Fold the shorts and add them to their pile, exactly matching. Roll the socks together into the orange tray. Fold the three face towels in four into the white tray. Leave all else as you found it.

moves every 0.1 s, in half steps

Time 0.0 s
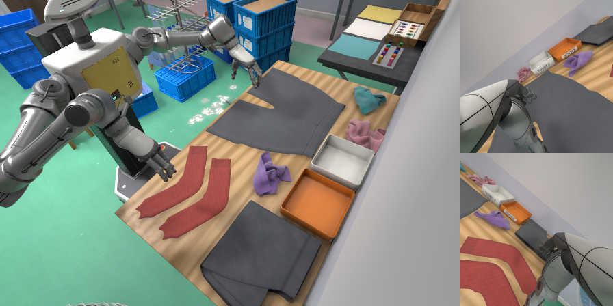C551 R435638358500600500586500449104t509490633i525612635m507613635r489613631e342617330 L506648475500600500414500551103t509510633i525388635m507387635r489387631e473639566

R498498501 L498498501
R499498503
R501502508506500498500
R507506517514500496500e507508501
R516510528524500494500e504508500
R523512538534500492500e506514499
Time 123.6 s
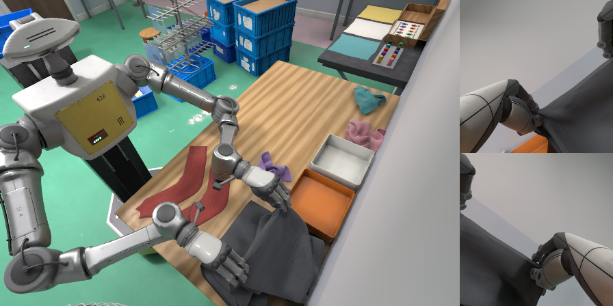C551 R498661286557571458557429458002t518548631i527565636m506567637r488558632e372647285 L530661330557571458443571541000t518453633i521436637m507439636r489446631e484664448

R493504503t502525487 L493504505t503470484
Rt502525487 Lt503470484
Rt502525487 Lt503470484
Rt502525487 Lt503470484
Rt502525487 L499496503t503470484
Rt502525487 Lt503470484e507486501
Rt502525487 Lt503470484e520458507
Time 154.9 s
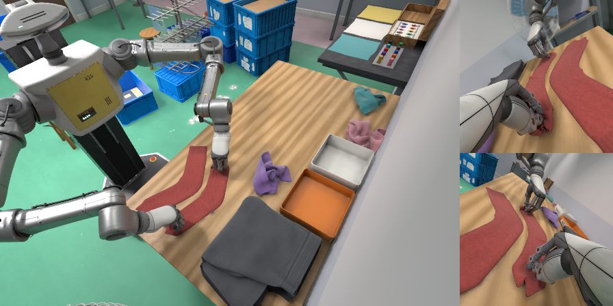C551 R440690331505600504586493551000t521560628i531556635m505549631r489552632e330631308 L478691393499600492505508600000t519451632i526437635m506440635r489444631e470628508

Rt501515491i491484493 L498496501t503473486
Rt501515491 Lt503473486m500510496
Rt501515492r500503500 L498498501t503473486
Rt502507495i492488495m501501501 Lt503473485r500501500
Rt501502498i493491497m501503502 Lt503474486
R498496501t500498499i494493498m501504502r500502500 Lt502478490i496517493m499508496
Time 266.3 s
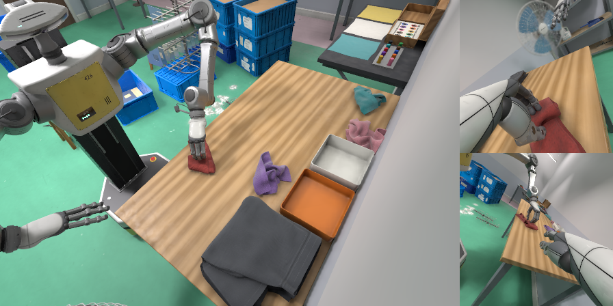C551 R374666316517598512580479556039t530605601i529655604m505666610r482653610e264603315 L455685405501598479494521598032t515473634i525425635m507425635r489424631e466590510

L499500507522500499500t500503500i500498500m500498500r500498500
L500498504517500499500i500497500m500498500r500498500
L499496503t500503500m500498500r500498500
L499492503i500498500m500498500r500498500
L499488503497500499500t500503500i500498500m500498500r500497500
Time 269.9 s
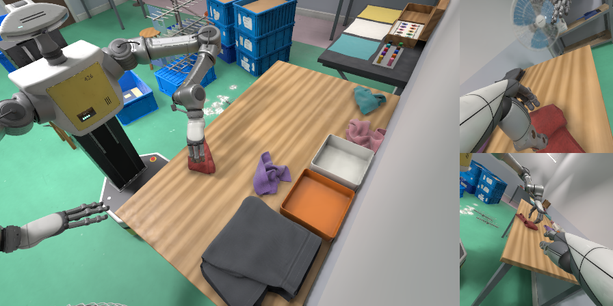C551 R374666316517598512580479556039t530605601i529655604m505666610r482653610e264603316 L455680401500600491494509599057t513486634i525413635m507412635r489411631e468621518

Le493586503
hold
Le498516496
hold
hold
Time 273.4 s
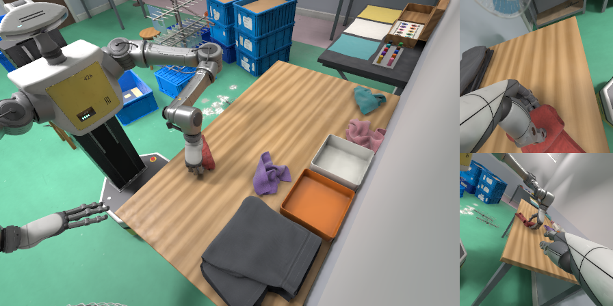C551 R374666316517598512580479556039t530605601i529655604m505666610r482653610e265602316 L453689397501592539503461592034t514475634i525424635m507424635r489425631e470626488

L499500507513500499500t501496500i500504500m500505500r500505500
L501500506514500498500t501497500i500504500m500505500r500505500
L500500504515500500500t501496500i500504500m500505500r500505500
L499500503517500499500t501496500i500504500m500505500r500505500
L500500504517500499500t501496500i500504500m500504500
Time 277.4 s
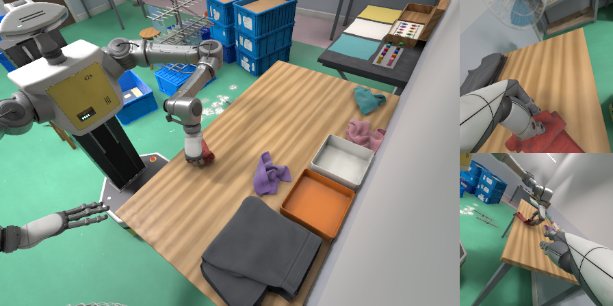C551 R374666316517598512580479556039t530605601i529655604m505666610r482653610e265602316 L454684396500597525497475597007t515468636i524446636m506444636r489447632e471626496

L500490500474498500500t503474492
L500490500480498500500t503474492
L500494500487498499500t503474492
Lt503474492
Lt503474492
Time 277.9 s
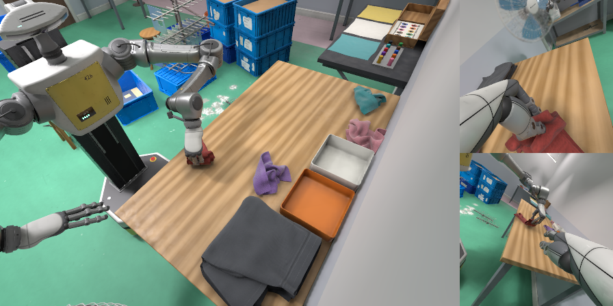C551 R374666316517598512580479556039t530605601i529655604m505666610r482653610e265602316 L454682395500600507495493600006t515468636i524446636m506444637r489447632e470629503

L499498503498500501500t503474492
Lt503474492
Lt503474492
Lt503474492
L500498500497500499500t503474492
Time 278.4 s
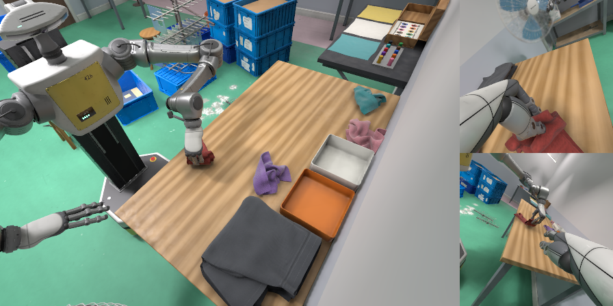C551 R374666316517598512580479556039t530605601i529655604m505666610r482653610e265602316 L454682395500600507495493600006t515468636i524446636m506444637r489447632e470629504

L501498497491498500500t503474492
L502496495485496500500t503474492
L505494491480494500500t503474492m500508496
L504496489478494499500t503474492
L506496489475494498500t503474492i498511496
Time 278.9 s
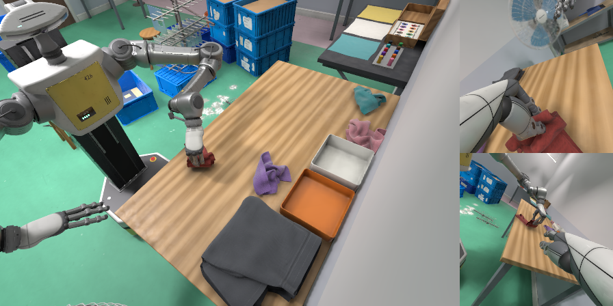C551 R374666316517598512580479556039t530605601i529655604m505666610r482653610e265602316 L455681392501600494492506599006t515468636i524446636m507444637r489447632e469634507

L506496489472494497500t503474492
L504496489472492497500t503474492
L503498492472492497500t503474492
L502498495472494497500t503474492
L501500497472494497500t503475492
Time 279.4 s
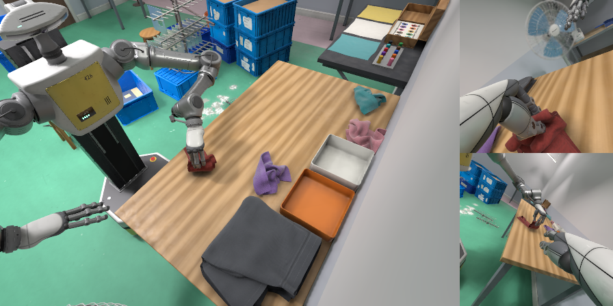C551 R374666316517598512580479556039t530605601i529655604m505666610r482653610e265603316 L457681388505595469486532594006t516467636i524445636m508444637r489446632e465647514

L499502498472494497500t503475492
L500502500472494495500t503475492
L499502503472494495500t503475492
L499502503472492495500t503475492
L499504503472492495500t503475492
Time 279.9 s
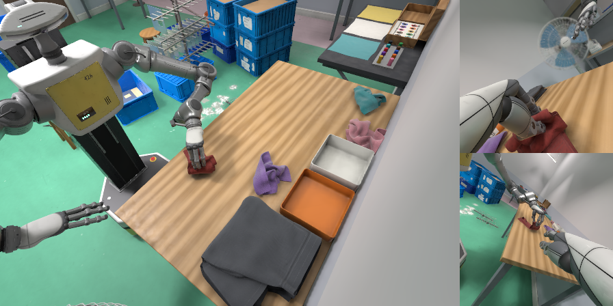C551 R374666316517598512580479556039t530605601i529655604m505666610r482653610e265603315 L457681387510586449483552584006t516467636i524445636m508444637r489446632e456666520

L499504503476494495500t503475492
L499504503481494495500t503475492
L498502505483494496500t503475492
L496504511488496497500t503475492
L495504518490496498500t503475492
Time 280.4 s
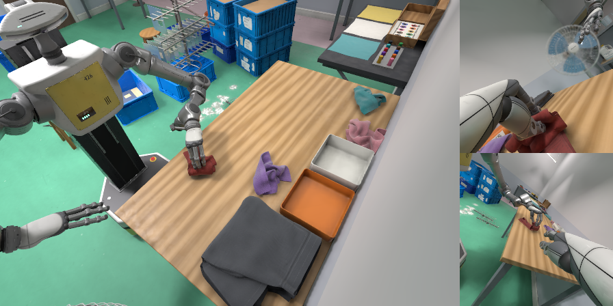C551 R374666316517598512580479556039t530605601i529655604m505666610r482653610e265603315 L456681387516575436482566573006t516467636i524445636m508444637r489446632e445681523

L494506527490496498500t503475492
L494508531t503475492
L492510532495498498500t503475492
L491508530495498498500t503475492
L491508526496498500500t503475492
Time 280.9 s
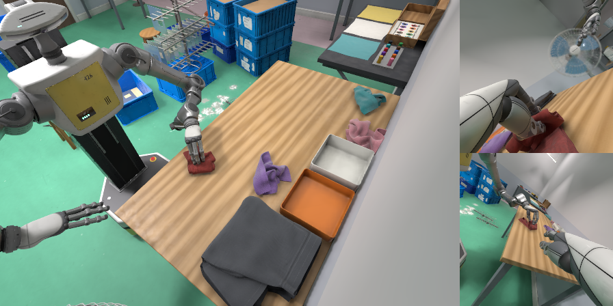C551 R374666316517598512580479556039t530605601i529655604m505666610r482653610e265603315 L455684395519571433481570569006t516467636i524445636m508444637r489446632e436688529

L495502518t503475492
Lt503475492
Lt503475492
Lt503475492
L499500503t503475492
Lt503475492
Lt503475492
Lt503475492
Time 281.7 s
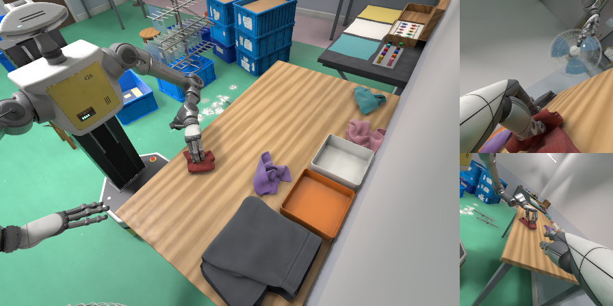C551 R374666316517598512580479556039t530605601i529655604m505666610r482653610e265603315 L454684396519571432481570568006t516467636i524445636m508444637r489446632e434688531

L497498503500494500500t503475492
L494498507503486501500t503475492
L491498508503480501500t503475492
L491498508503480501500t503475492e479526483
L494500507503486501500t503479494i499508497m499505497r500499499e490514487
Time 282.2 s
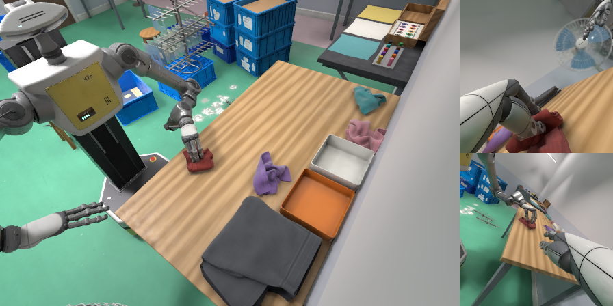C551 R374666316517598512580479556039t530605601i529655604m505666610r482653610e265603315 L453684397527573437472569567006t516467636i524445636m508443637r489446632e429694529

Lt501489497i501495501m499497498r500492500e497504493
Lt500498498i500490499m499490499r500488499
L499498503t500500499i500487501m499490499r500492499
Lt500501499i500490497m499493499r500492499
Li500492497m500497499r500496500
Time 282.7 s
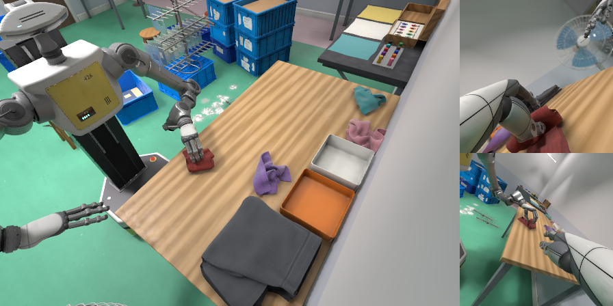C551 R374666316517598512580479556039t530605601i529655604m505666610r482653610e265603315 L453684397528573438471568567018t516467634i525433636m506432635r488434631e429694528

Li500499499m501500500
Lt500499500i500497501m500499500
Lt501494499i500501501m500501500r500503500
Lt501487497i500505499m500503499
Lt501483495i499508498m500504499
Lt501489496
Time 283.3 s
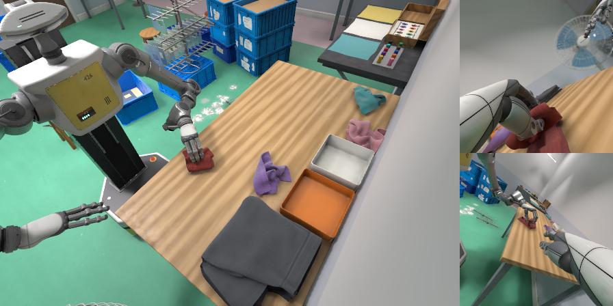C551 R374666316517598512580479556039t530605601i529655604m505666610r482653610e265603315 L453684397528573438471568567011t517460633i525432635m507432635r489434631e429694528

L499498503505500502500t500495498i500503499r500502500
L500498504511500506500t499498500i500501500m500502500
L498496505517498508500t499500500i500500501m500501500
L496494506522498510500t499500500i500499500
L497496508524498511500t499500500r500499500
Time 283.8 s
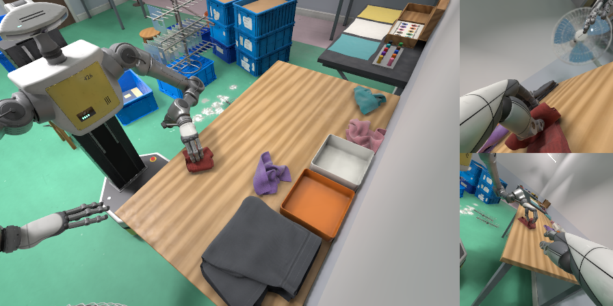C551 R374666316517598512580479556039t530605601i529655604m505666610r482653610e265603315 L453684398525579444467561572011t517460633i525432635m507433635r489436631e436688527

L497494508524498511500t499503501m499500500r500497500
L497496508524500509500t499507501i500499501m500498500r500495500
L497496508524500509500i500500501m500499500
L497496508524500509500t499507500i500498501m500497500r500496500
L497496508522500510500t500502500i500501500m500499500r500499500
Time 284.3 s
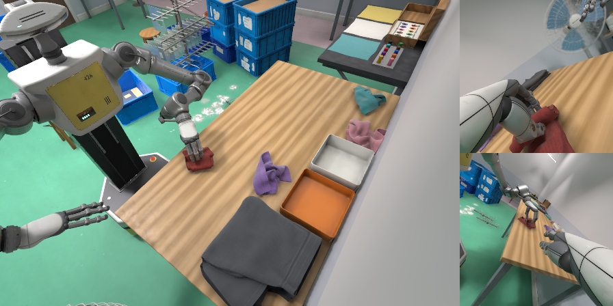C551 R374666316517598512580479556039t530605601i529655604m505666610r482653610e265603315 L451684400516592465461539584021t515468634i525431636m506431635r488430631e448677522

L497498508521500508500t500503500i500497500m500497500r500497500
L497498508519500509500t500499500i500499500m500499500r500499500
L496496506519500509500t500503500i500496500m500496500r500496500
L498498505522500510500t500501500i500499500m500499500r500499500
L498498505522500510500t499504500i500496500m500497500r500496500
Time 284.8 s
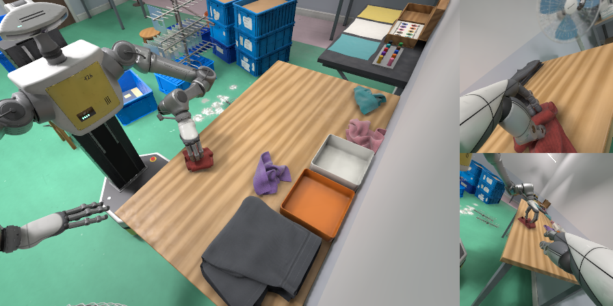C551 R374666316517598512580479556039t530605601i529655604m505666610r482653610e265603315 L450685402508598483459519589028t515472634i525427636m506427635r488427631e456668516

L499498507519500509500t500501500i500499500m500501500r500499500
L499498507516500506500t500503500i500497500m500497500r500497500
L498498505513500505500t500500499i500500499m500499500r501500500
L499492503t500503500i500497500m500496500r500497500
L501488502500500500500t500501500i500499500m500499500r500499500
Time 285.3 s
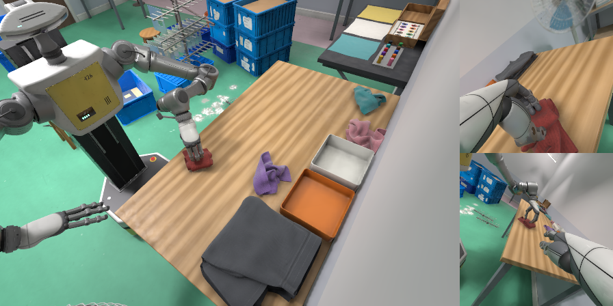C551 R374666316517598512580479556039t530605601i529655604m505666610r482653610e265603315 L450684404503600496458505591033t515474634i525425635m506424635r489424632e460663511

L500482500496500500500t499504500i500496500m500496500r500496500
L500480500496500500500t500501500i500499500m500499500r500499500
L501480497t499504500i500496500m500496500r500496500
L502482495t500501500i500499500m500499500r500499500
L503486492t499504500i500496500m500496500r500496500
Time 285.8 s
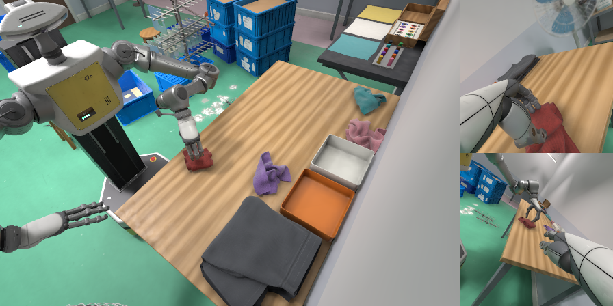C551 R374666316517598512580479556039t530605601i529655604m505666610r482653610e265603315 L450680403503600493458507591041t514478634i525421635m506420635r489420632e461661510

L505486491t500501500i500499500m500499500r500499500
L505488491502500499500t499504500i500496500m500497500r500496500
L505488491t500501500i500499500m500499500r500499500e509484485
L505492491t499504500i500496500m500496500r500496500
L504492494500500500500t499506500i500494500m500494500r500494500
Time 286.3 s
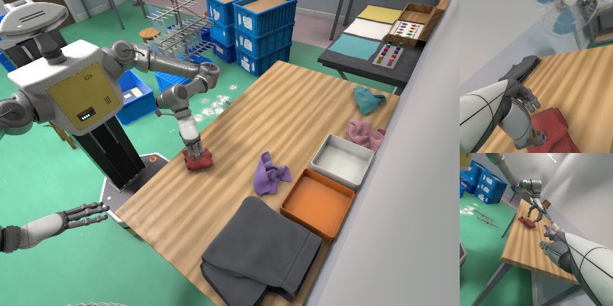C551 R374666316517598512580479556039t530605601i529655604m505666610r482653610e265602315 L452677400503600494458506591048t513481634i525417635m507417636r489416632e462658507

L502496499t499508500i500492500m500493500r500492500
Lm500495500
hold
L499498503
hold
L501500497503502501500t500502500i500498500m500498500r500498500
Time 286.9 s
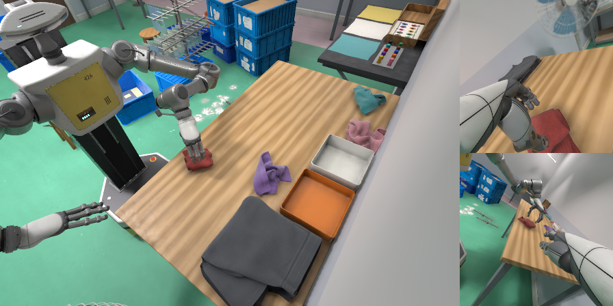C551 R374666316517598512580479556039t530605601i529655604m505666610r482653610e265602315 L452677399503600495458506591063t512489634i525409635m507410636r489408632e463658506

L506502493503502503500t500501500i500499500m500499500r500500499
L510504489506504504500t499503500i500497500m500496500r500497500
L512506488508504503500t500501500i500499500m500499500r500499500
L510506489508504503500t499504500i500496500m500496500r500496500
L508508492508502503500m500497500r500497500
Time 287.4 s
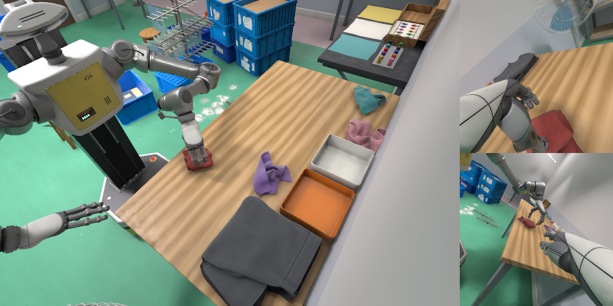C551 R374666316517598512580479556039t530605601i529655604m505666610r482653610e265602315 L454679396500600501461499592069t512492634i525406635m507406636r489406631e464656502

L504510494511502504500r500497500
L503514497513500505500
L501516497513500505500
L501518497513500505500t500501500i500499500m500499500
L502518499513500505500
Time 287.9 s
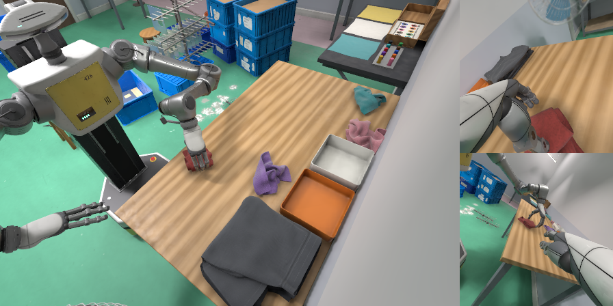C551 R374666316517598512580479556039t530605601i529655604m505666610r482653610e265602315 L455682395496599511462489592074t511494634i525404635m507404636r489403631e465654497

L500516500511500504500i499500500
L501514502508500503500i500501500
L500514500508500503500m500501500r500501500
L500512500508500503500t500498500r500503500
L500512500505500502500t500493500i500504500m500502500r500506500
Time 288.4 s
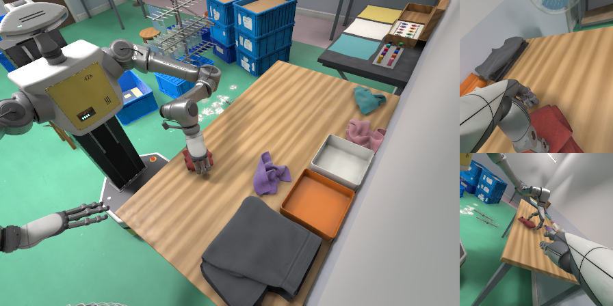C551 R374666316517598512580479556039t530605601i529655604m505666610r482653610e265602316 L455687395492598520462479590075t511495634i525404635m507403636r489403631e465653493

L499510503505500502500t500499500i500501500m500501500r500501500
L500506504505500502500t500497500i500503500m500502500r500501500
L501502502505500502500t500501500i500501500m500501500r500499500
L501500502t500499500r500501500
L499500503503500501500t500494500i500504500m500502500r500505500
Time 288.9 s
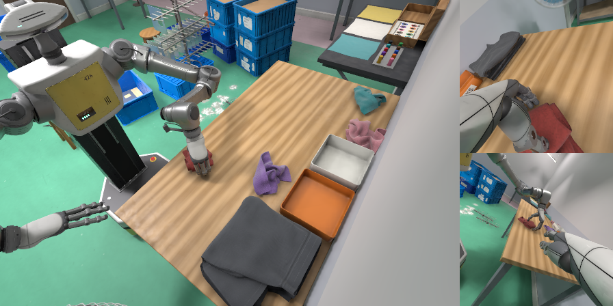C551 R374666316517598512580479556039t530605601i529655604m505666610r482653610e265602316 L455689395490596525463473589069t512492634i525407635m507405636r489406631e465653491

L498500505505500502500t500499500i500502500r500502500
Lt501497500i500503500m500505500r500503500
L498500505503500501500t500497500i500503500m500502500r500504500
L499500507503500501500t500489499i500506499m500503499
L497498508503500503500t501482498i499510499m500504499r500504500
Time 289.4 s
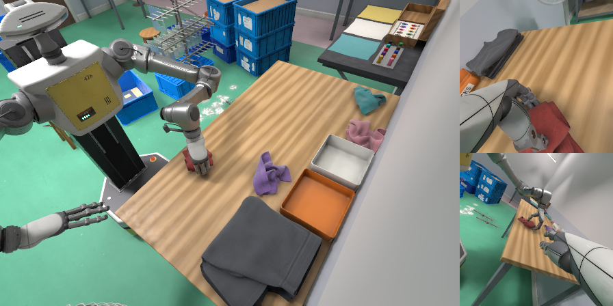C551 R374666316517598512580479556039t530605601i529655604m505666610r482653610e265602316 L455689396489595528463470588058t513485634i525413635m507410635r489413631e465652490

L497498508503500503500t501483497i499510499m500506499r500504500
L497498508504500500500t501486498i500510500m500508500r500506500
L499500507504500500500t500490498i500508499m500508499r500508500
L497500508t499493499i500507499m500507500r500507500
L497500508503500503500t499497500m500505500r500507500
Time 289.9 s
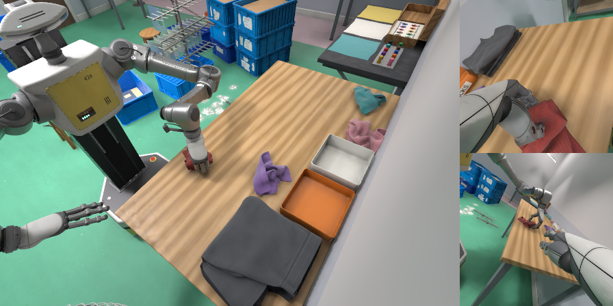C551 R374666316517598512580479556039t530605601i529655604m505666610r482653610e265602316 L454689398488594531464466587026t516466632i524427634m507421634r489422631e465652490

L497500508505500502500t499500501i500502501r500506500
L499500507505500502500t499502501m500502500r500505500
L497500508505500502500t499500500i500501500m500502500r500504500
L497500508505500502500t499500500i500501500r500503500
L498500505505500502500t499499500i500501500m500502500
